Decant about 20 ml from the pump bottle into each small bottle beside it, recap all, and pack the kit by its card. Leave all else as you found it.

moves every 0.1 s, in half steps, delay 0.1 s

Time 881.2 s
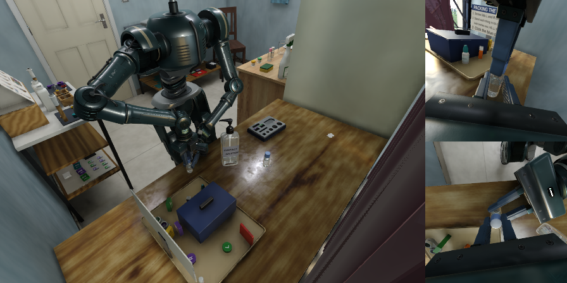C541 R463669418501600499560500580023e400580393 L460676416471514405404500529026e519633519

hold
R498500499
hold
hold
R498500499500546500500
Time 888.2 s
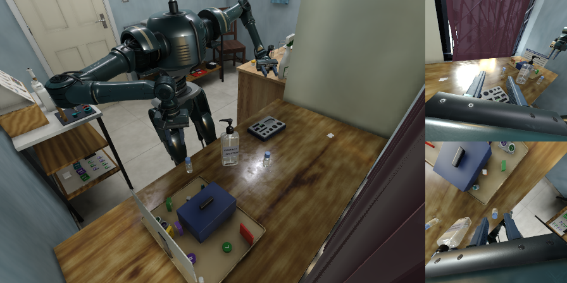C541 R458628400501600500400501490034e382572400 L569622524505513401400499495046e537557618

hold
Re499484497
hold
Re500480500 Le501500498
hold
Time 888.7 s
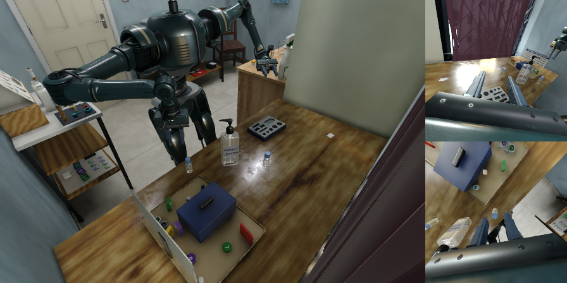C541 R458628400501600499400501490034e383568399 L569622524505513401400499495046e538557618

Re497480501
Re500482500 Le501500498
hold
Re500480500
R498500499
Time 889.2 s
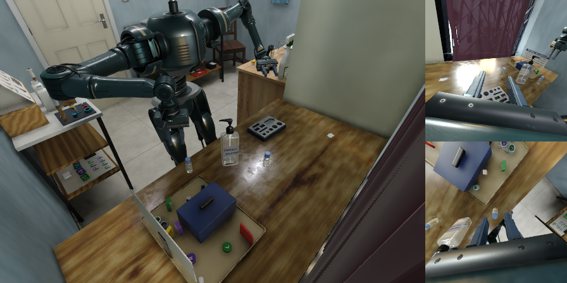C541 R458628400501600500400501490034e383564399 L569622524505513401400499495046e538557618

Re502478501 Le500498500
Re502478501
hold
Re500490500
hold
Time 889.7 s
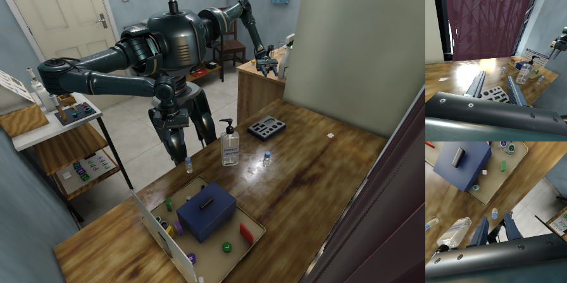C541 R458628400501600500400501490034e383560399 L569622524505513401400499495046e538557618

hold
hold
hold
R500504500 L500502500e494506504
R500512500e500510500 L500512500e495516502
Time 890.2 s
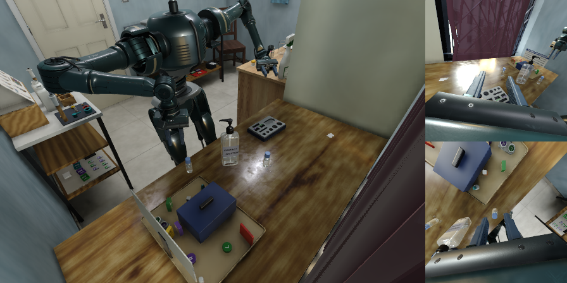C541 R458628400501600500400501490034e384560399 L569622524505513401400499495046e538557618

R500526500e500524500 L500528500e497528501
R500540500e500540500 L500542500e500542500
R500554500e500548500 L500552500e503550499
R500560500e501550498 L500558500e506554496
R500556500e501548498 L500556500e505552498
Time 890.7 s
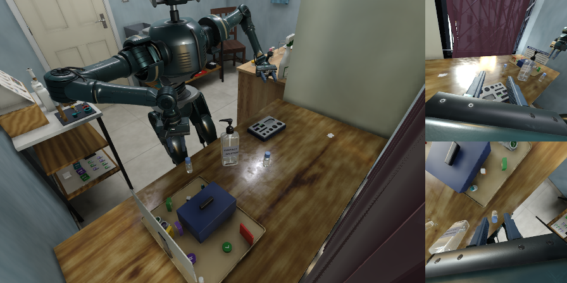C541 R458639400501600500400501490034e384570399 L569633524505513401400499495046e538568618

R500542500e500542500 L500544500e500542500
R500540500e499540502 L500540500e500540500
R500544500e500546500 L498544499e500544500
R500542500e500544500 L501540498e497542501
R500532500e497542501 L500532500e495538502
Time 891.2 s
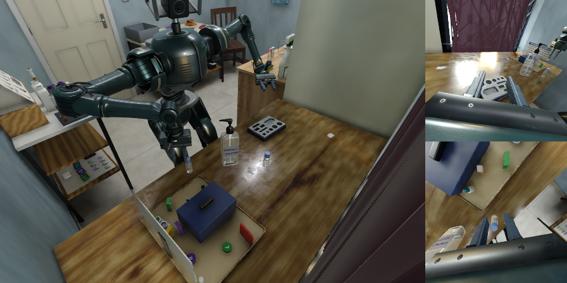C541 R458651400501600500400501490034e384581399 L569645524505513401400499495046e538580618

R500522500e497534501 L500524500e492528503
L500508500
hold
hold
hold
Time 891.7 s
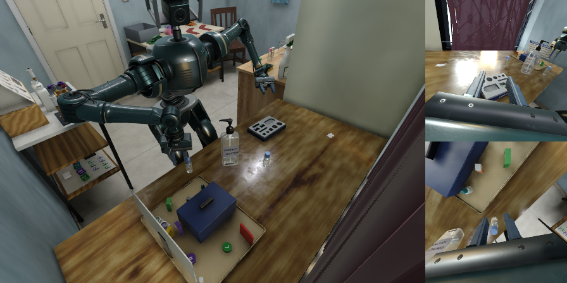C541 R458654400501600500400501490034e384585399 L569648524505513401400499495046e537583618

hold
B501499500
B505494498
B510487496
R501502498 B516479493
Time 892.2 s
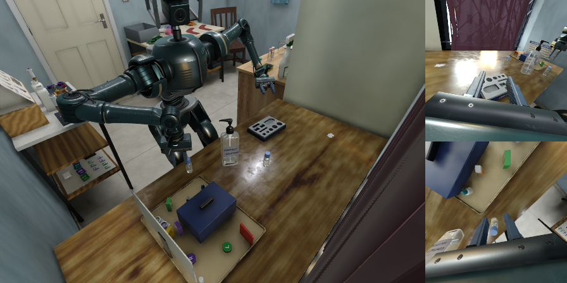C541 R457654396501600499400501491034e383585397 L569648519504513401400499496046e538583615

B521473491
B525469490
B527466490
B527466490
B525468490
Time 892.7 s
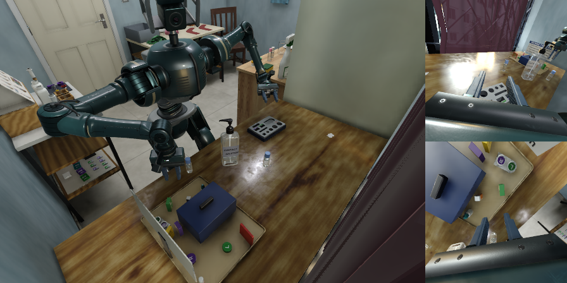C541 R452654376501600500400501494034e377585379 L567648495501513401400499499046e540583591

B522472491
B518477492
B513484494
B507492497
hold
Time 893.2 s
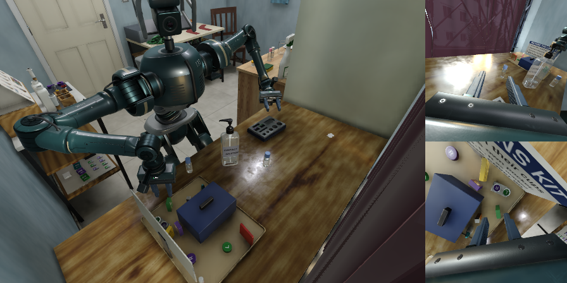C541 R447654362501600500400501497034e373585367 L566648478498514401400499501046e541583575

hold
hold
hold
L503500499
L510504495504494506500
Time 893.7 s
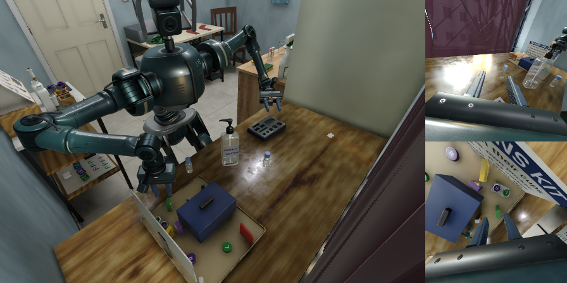C541 R447654363501600500400501497034e373585367 L566648479499513401400499501046e541583575

L521510489508488512504
L539518481513480522500
L554524478518470532505
L558526477519464539500
L557526479520462544503
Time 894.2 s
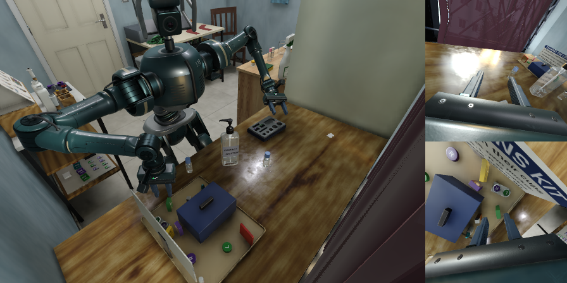C541 R448654363501600500400501497034e373585367 L577652474514527405405478480054e543585574

L553526484519460546500
L547524488520460544504
L533518493514468535500
L520512497510476525500
L515510499507480520500
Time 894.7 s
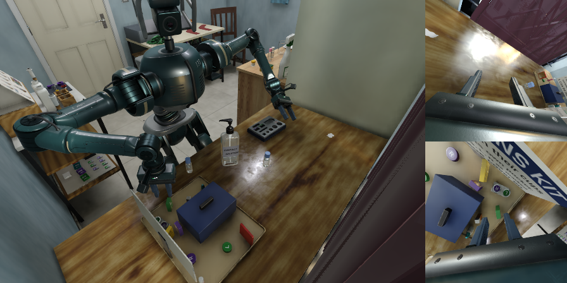C541 R447654363501600500400501497034e373585367 L587658471529548417428454449061e545588572

L513508501507482520500e495526509
Re498504499 L512512502508480524503e493530506
L514514503513470533500
L513514505517462541503
L508514507517456545500
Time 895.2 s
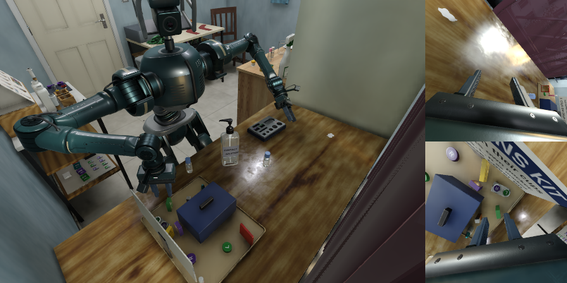C541 R447654363501600500400501497034e373586367 L590662472532566432461444427067e545594572

L498510510517456545504
L491506514518458543500
L483504517518458541503
L475500520521460540500
L469496525524460539504
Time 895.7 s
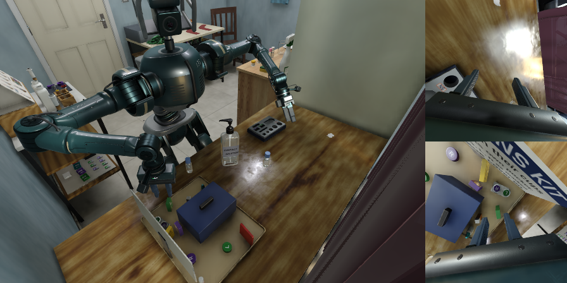C541 R447654363501600500400501497034e373586367 L587663476526585454508451413074e549594569

L464492527524460537500
L461486530526460533503
L457480533529462530500
L459476536530466529503
L459472536529468524500
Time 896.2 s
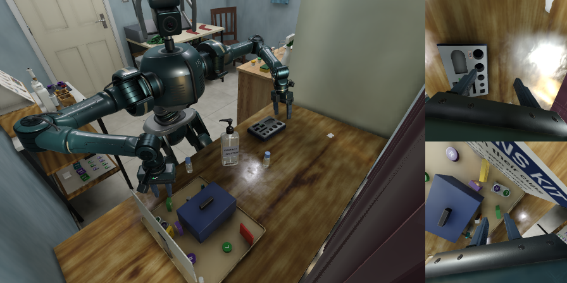C541 R447654363501600500400501497034e373586367 L577659484510598483549480415084e553594565

L463470535526472521500
L472476528522480515500
L483500517514488508500
L493544506507496503500
L499580502
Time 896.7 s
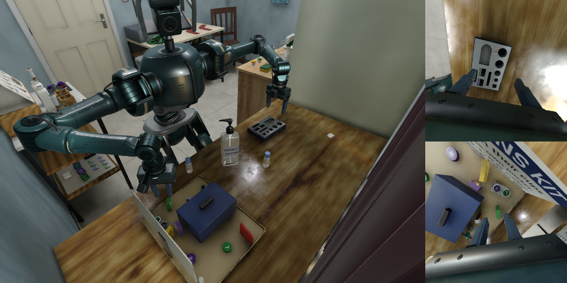C541 R447654363501600500400501497034e373586367 L571660490500600500563500423084e555594563

L502596501
L500582500
L500544500
L500514500
hold
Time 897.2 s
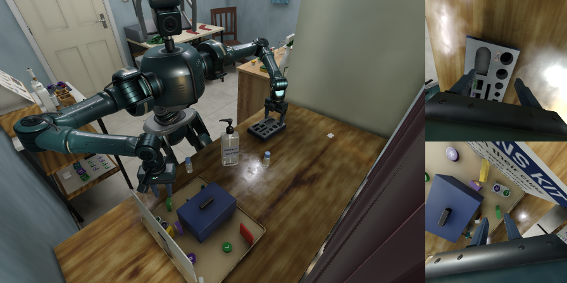C541 R447654363501600500400501497034e373586367 L571673490500600500563500422084e557596560

hold
L503504497
L508510495
L508514495
L506518496
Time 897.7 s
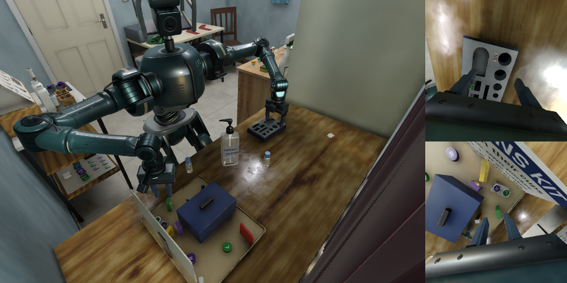C541 R447654363501600500400501497034e373586367 L572675489500600500563500422084e558596559

L506524496
L505530498
L503522499498502499500
L500508500
L500500500500500500500
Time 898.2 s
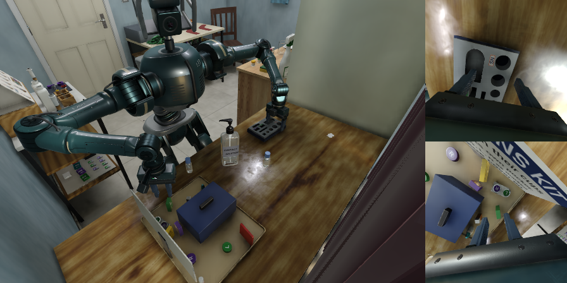C541 R447654363501600500400501497034e373586367 L573680488500600500562500422084e559597557

L500498500500500500469
hold
hold
hold
hold
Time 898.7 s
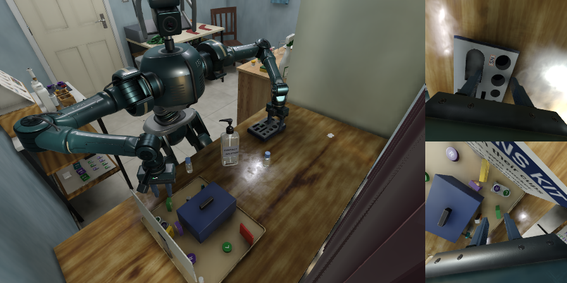C541 R447654363501600500400501497034e373586367 L573680489500600500562500422058e559597557

L501500498
hold
hold
R505500504500466500506 L503466497
R510498506500430500513e507510494 L504430495
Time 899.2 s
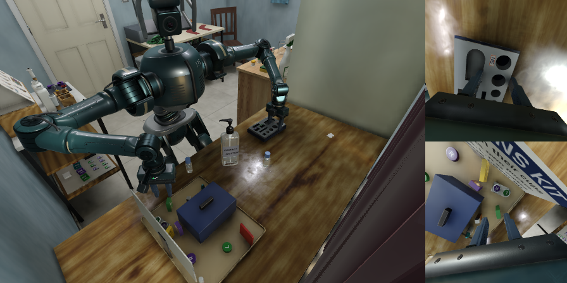C541 R448654363501600500401501489034e373586367 L573678488500600500562500422057e559597557

R512498509500410500500e514508492 L504404489
R510500508502408501510e511498494 L503402475
R509500504503408499500e508492497 L504418444e528486459
R507500503503406499506 L503442409
R504504501503406503500 L502464383
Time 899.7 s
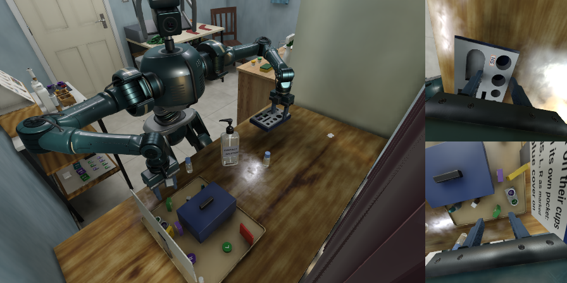C541 R450653365501600501441501419060e376586365 L574657477501600500562499422057e563593551

R500506500505408510505 L497482373
R497506497504408517500 L492490370
R492506493503408520505 L485492370
R487508489498408523500 L478492372e518494374
R487508484494408521505 L472494372e507490374
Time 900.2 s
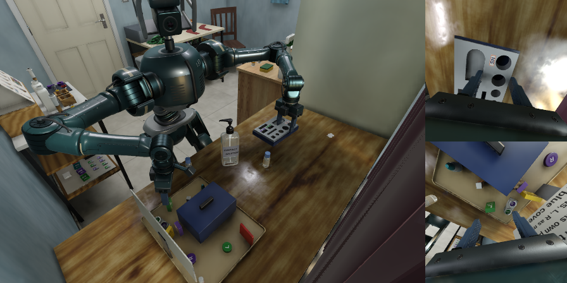C541 R449655364485599497519500402070e384584361 L572654444500600500562500422057e573592519

R489510485491410522500 L462496374
R489512483488412519504 L453498377499502502500
R488518480488422515500 L442500384
R486528480489438511500e487528501 L433500389
R484546479493464506500 L420502401
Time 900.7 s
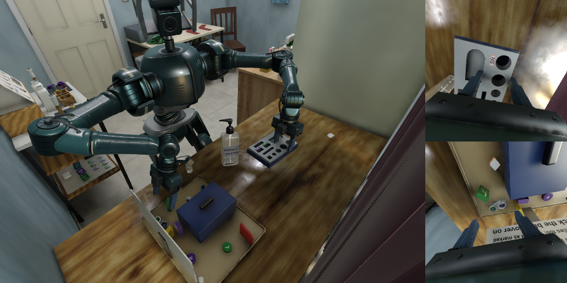C541 R446660359480594474580500439079e387585360 L558654413500600500562500421057e569592487

R482560480 L412506415
R485562484 L409518429
R487556489e498528499 L416532440
R494536493e498524499 L446558462
R496514499 L476580484
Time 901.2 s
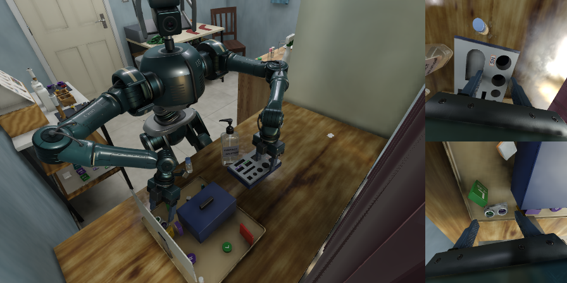C541 R443674355480594472583500444079e385592360 L538661395500600500562500421057e558596467

L496588499
L499580502
L500560500
L500540500
L502520501
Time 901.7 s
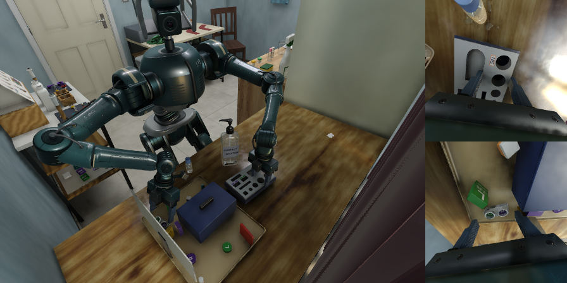C541 R443674355481594472583500444079e385593360 L537679395500600500562500421057e556606465

L500508500500502500520
hold
L500498500500500500500
hold
hold
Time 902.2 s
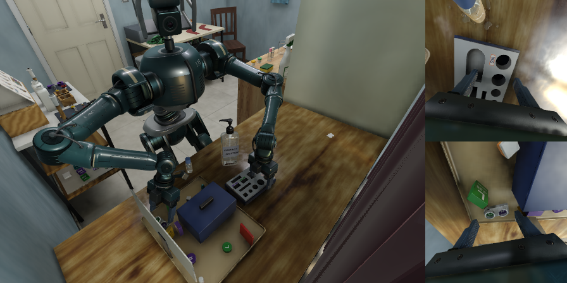C541 R443674355481594472583500444079e385592360 L537680395500600500561500421077e555606465

hold
R499512497500502500500
R496524494
R491540490500502500500
R490548488
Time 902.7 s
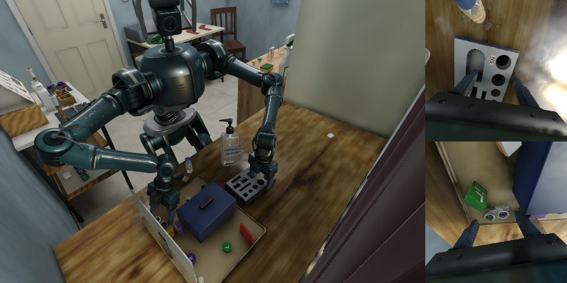C541 R442678354480594472582500443079e386594360 L537680395500600500561500421077e555606465

R493534491
R497512497
hold
R500500500500500500484
hold
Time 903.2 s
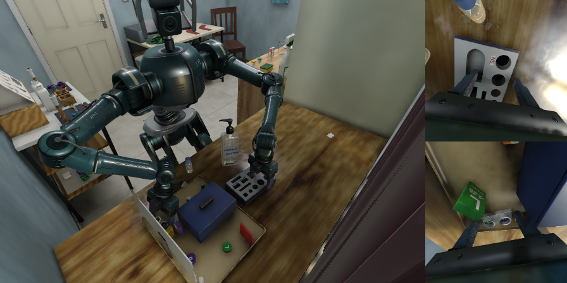C541 R441683353480594472582500442074e386595360 L537680395500600500561500421077e555606465

hold
hold
hold
hold
hold
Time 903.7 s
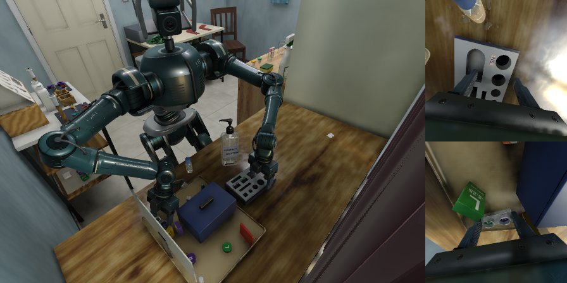C541 R441683353480594472582500442065e386595360 L537680395500600500561500421077e555606465

hold
R502498501
hold
hold
hold
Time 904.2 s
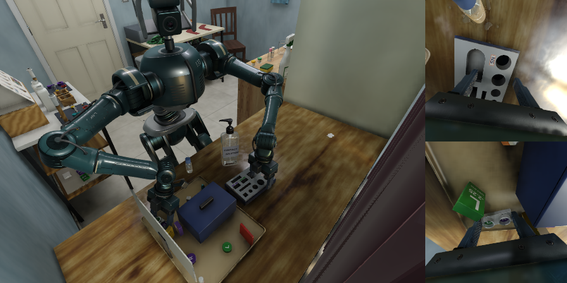C541 R441682353480594472582500442065e386595360 L537680395500600500561500421077e555606465

R503480503 L503474503
R508456507 L510446512500498500500
R516430515 L532428540500488500500
R521416519 L555428568500478500500
R520404514e499468502 L572428585500472500500
